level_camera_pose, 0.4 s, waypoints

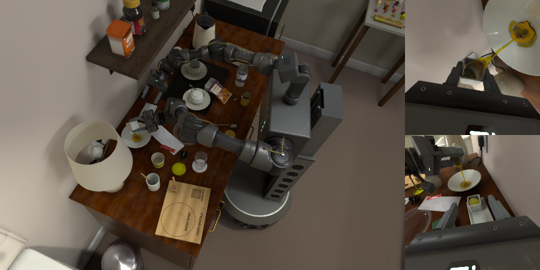R -223 1350 1035, -41 40 -82, -89 0 45, 70. L -287 1322 837, -95 29 -13, 29 64 -71, 44. Base. Camera 1458, 5 86 51, 100 -6 0
R444838509459540418411500545070 L428831459405529487529564429044 B500500500

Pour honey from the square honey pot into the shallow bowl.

L429830460404521482527561426033
